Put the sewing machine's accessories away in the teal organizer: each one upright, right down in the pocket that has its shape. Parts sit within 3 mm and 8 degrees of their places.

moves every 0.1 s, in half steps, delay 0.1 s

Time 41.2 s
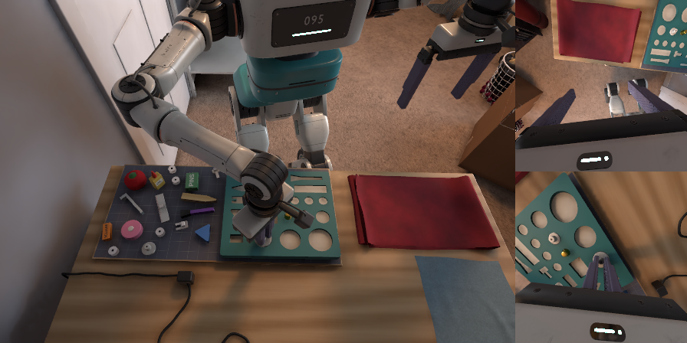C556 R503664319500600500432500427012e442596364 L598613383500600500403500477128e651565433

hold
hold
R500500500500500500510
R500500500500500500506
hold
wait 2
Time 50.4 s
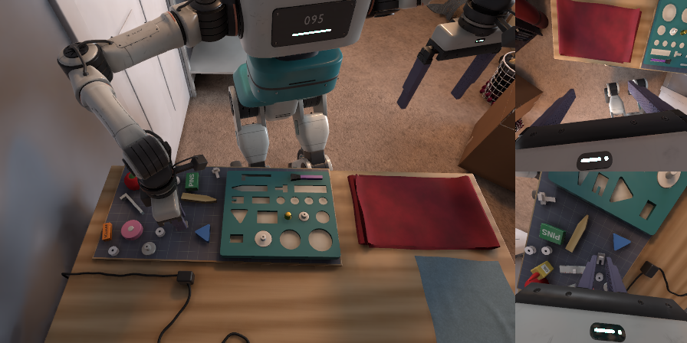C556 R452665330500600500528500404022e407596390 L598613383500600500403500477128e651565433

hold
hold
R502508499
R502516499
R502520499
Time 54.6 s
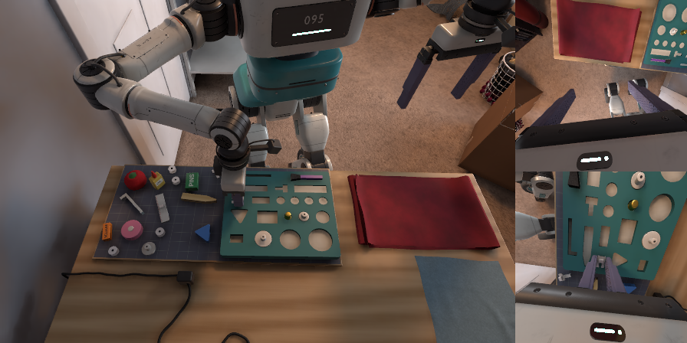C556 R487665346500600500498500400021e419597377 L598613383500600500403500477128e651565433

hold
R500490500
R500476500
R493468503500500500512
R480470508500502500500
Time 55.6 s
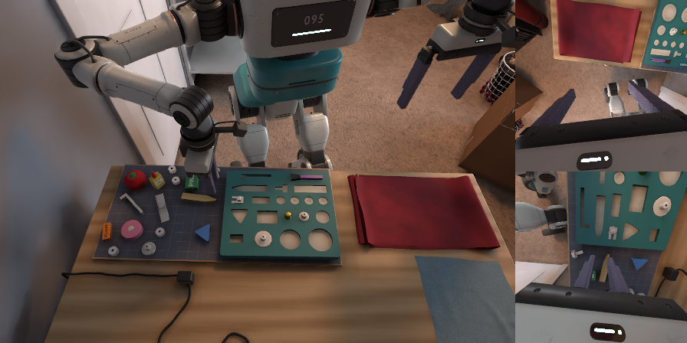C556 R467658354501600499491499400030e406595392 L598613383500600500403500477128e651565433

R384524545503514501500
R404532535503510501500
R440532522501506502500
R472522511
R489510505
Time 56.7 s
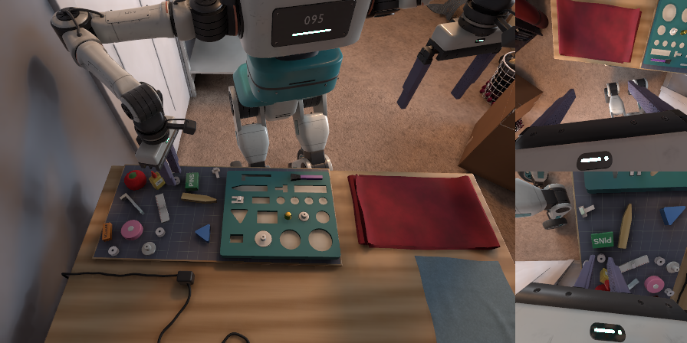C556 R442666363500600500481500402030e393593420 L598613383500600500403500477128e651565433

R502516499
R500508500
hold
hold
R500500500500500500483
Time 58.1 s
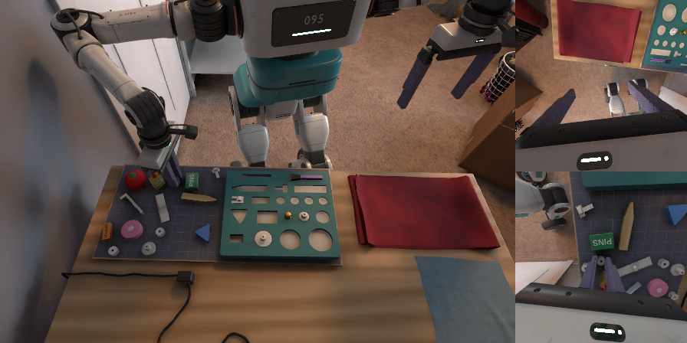C556 R442669363500600500481500402019e393593419 L598613383500600500403500477128e651565433

R538442493
R571442488
R603456482e535500401 Le501500502
R623474478e553496381
R630486475e569494379
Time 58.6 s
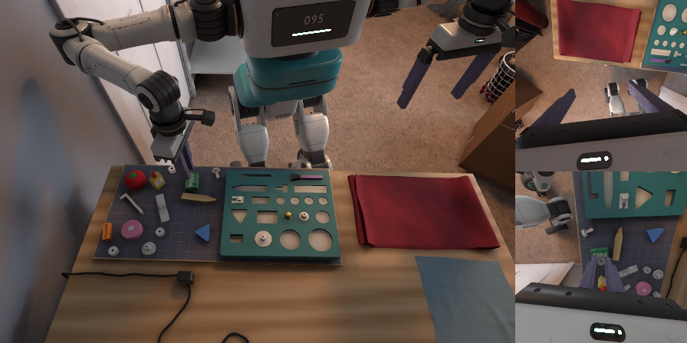C556 R457655361500600500481500402019e398594406 L598613383500600500403500477128e651565433

R634498478501500497500e583496386
R635500477
R635500475
R633500476
R634502478
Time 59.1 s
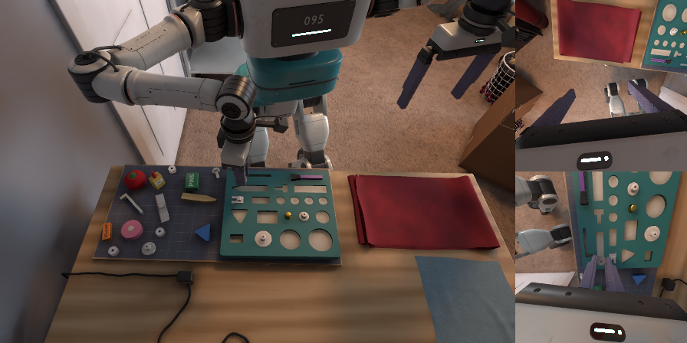C556 R494654354499600501480500402019e422592375 L598613383500600500403500477128e651565433

R633502476
R633508476e621498457
R628524476e619504469
R618538477e611512481
R584544483
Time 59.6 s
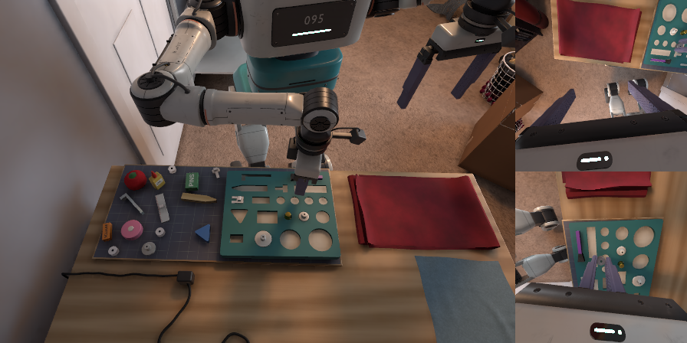C556 R530656348499600501480501402019e457593360 L598613383500600500403500477128e651564433

R547536489
R517520495
hold
R499502498
hold
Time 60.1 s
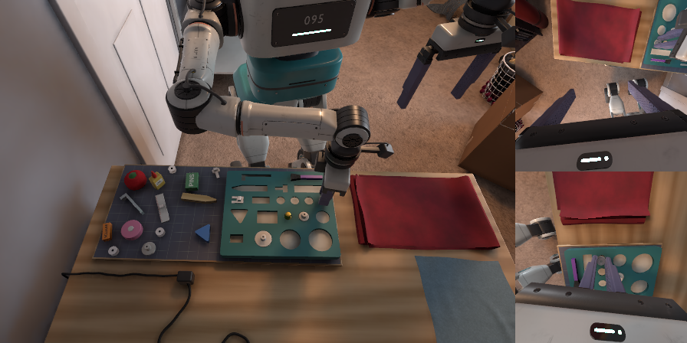C556 R542663346500600500481500402019e468596359 L598613383500600500403500477128e651565433

hold
R499502498
R499504498
R499508498
R500510500
R500508500
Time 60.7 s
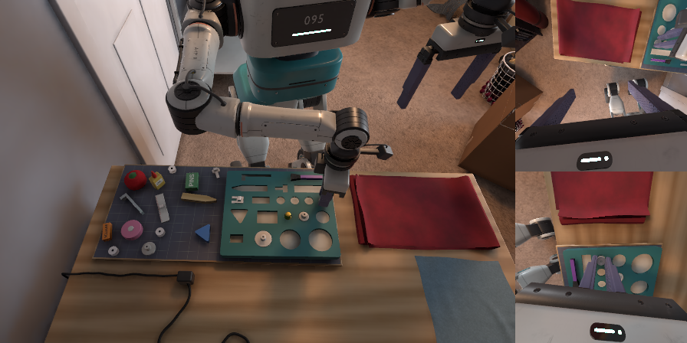C556 R542664345500600500480500402019e468596359 L598613383500600500403500477128e651565433

hold
hold
R500502500500498500510
R500502500500498500507
R500502500500500500500
hold
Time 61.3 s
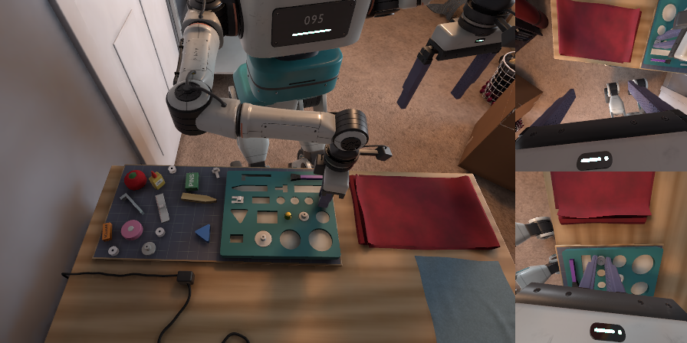C556 R542665345500600500481500402019e468597359 L598613383500600500403500477128e651565433

hold
hold
R500490500
R500476500
R492470501500500500504
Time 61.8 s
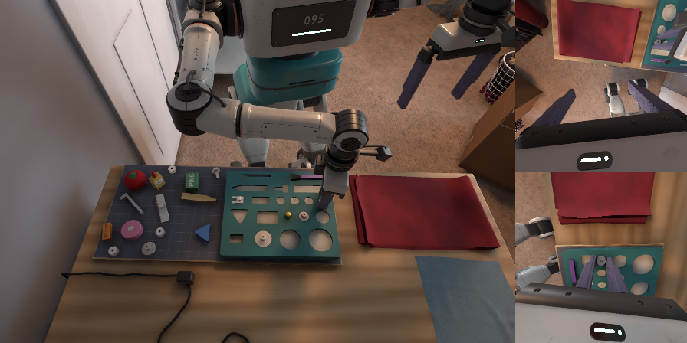C556 R542665345500600500481500402026e468596359 L598613383500600500403500477128e651565433

R480474504
R451482512
R414492522
R387500531
R375502534
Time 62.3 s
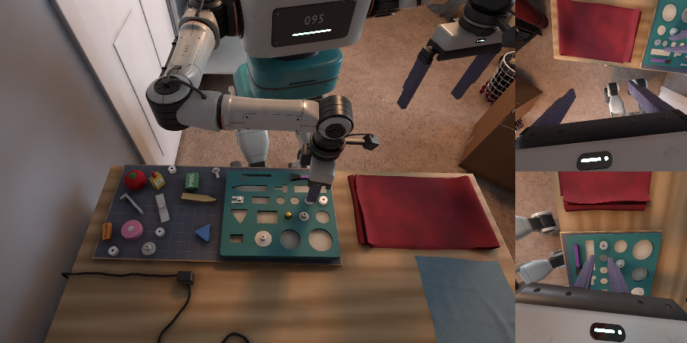C556 R531659348500600499481499402030e457594360 L599614383500600500403500477128e651565433

R371500533
R369500534
R370500536
R370502536
R370502536
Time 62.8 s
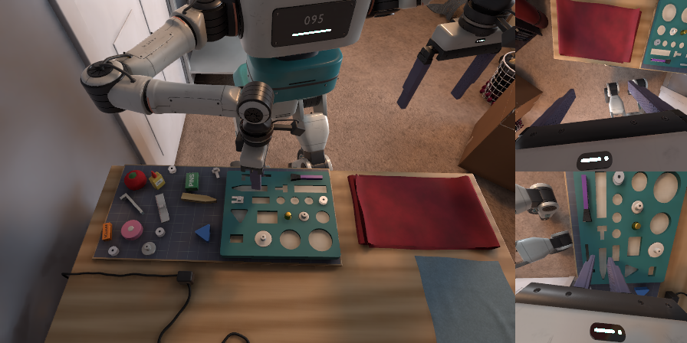C556 R496659357501600499481499402030e423595375 L598613383500600500403500477128e651565433

R369500534
R369500534
R369502534
R372508535
R377518533
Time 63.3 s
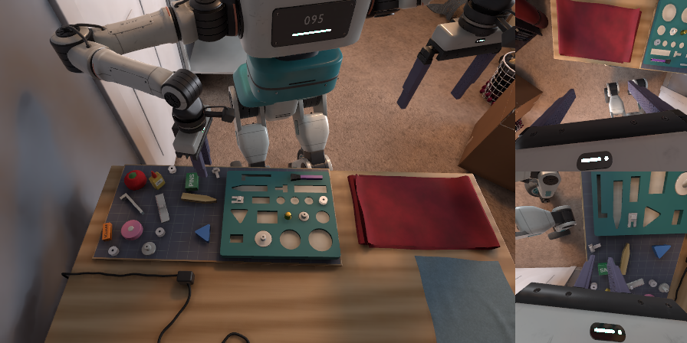C556 R461659367501600500481500402030e397594408 L598613383500600500403500477128e651565433

R402526525e479496602
R437528515e491500558
R468520507e497502525
R488510503
hold
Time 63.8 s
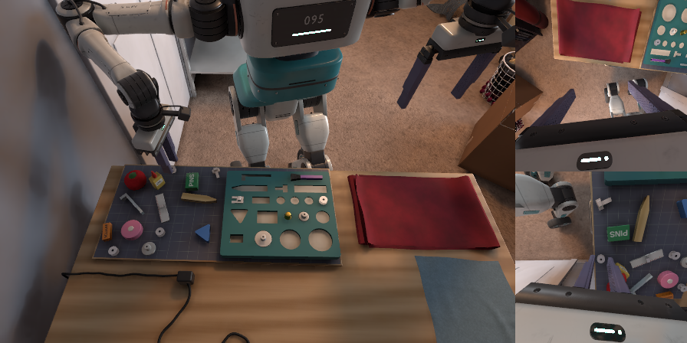C556 R438665373501600500481500402030e392593432 L598613383500600500403500477128e651565433

hold
hold
R502508499
R502516499
R502518499
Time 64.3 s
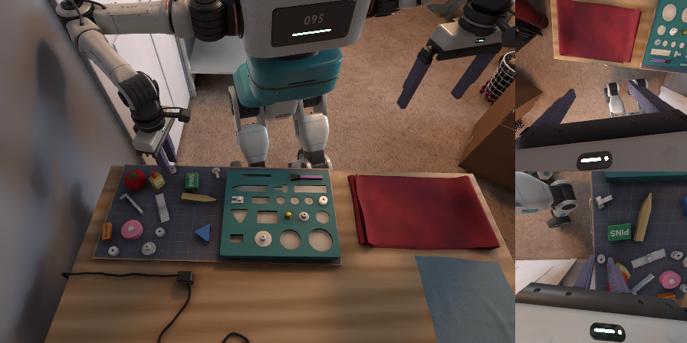C556 R438667373500600500481500402030e392593432 L598613383500600500403500477128e651565433

R502514499
R500508500
R500504500
hold
R500500500500500500483
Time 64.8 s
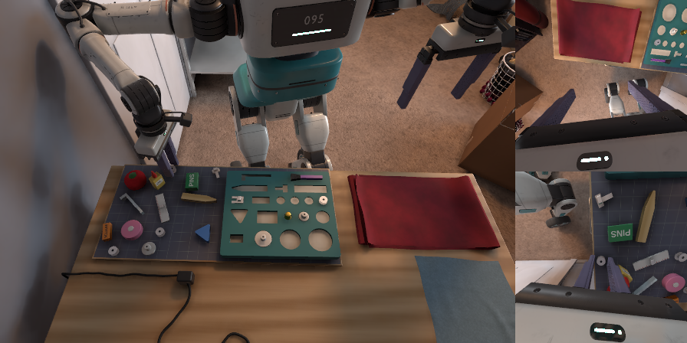C556 R438669373500600500481500402030e392593431 L598613383500600500403500477128e651565433

hold
hold
hold
hold
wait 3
R502476499
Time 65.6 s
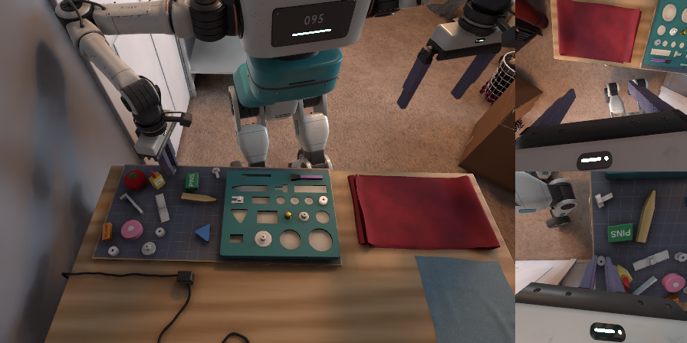C556 R438669373500600500481500402019e392593431 L598613383500600500403500477128e651565433

R509452496
R537442489
R568442481
R597456473
R616474467
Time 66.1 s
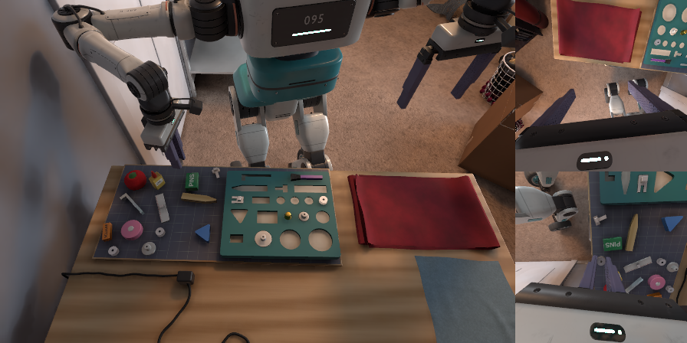C556 R449656370500600500481500402019e393593423 L598613383500600500403500477128e651565433

R626488464
R627496463e572496369 Le500500500
R627502463e584494379
R627500463e596496392
R626502464e604494406
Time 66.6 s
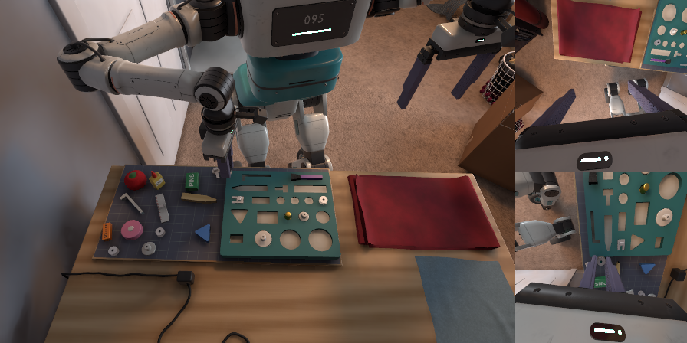C556 R484654360499600501481501402019e410593386 L598613383500600500403500477128e651565433

R626502464e607496419
R627502463
R627506463
R621524463
R609540466
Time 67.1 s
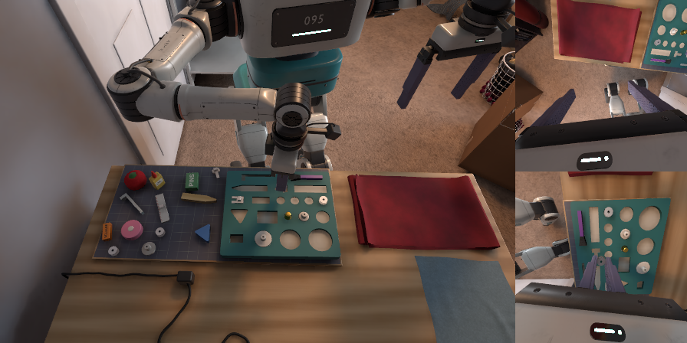C556 R518655350499600501481501402019e442592364 L598613383500600500403500477128e651565433

R578542474
R543536484
R518520491
hold
hold
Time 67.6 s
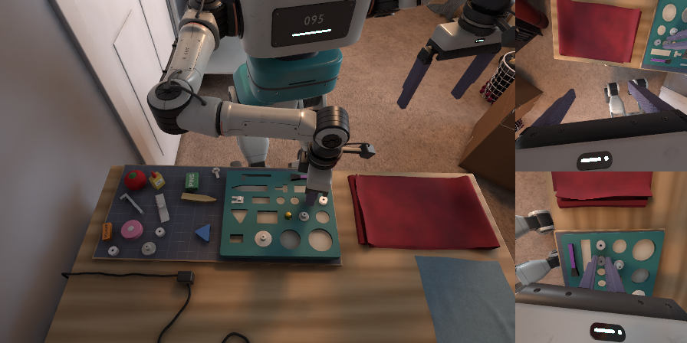C556 R533663345500600500481500402019e460596360 L598613383500600500403500477128e651565433

hold
R500504500
R500506500
R500508500
R500510500
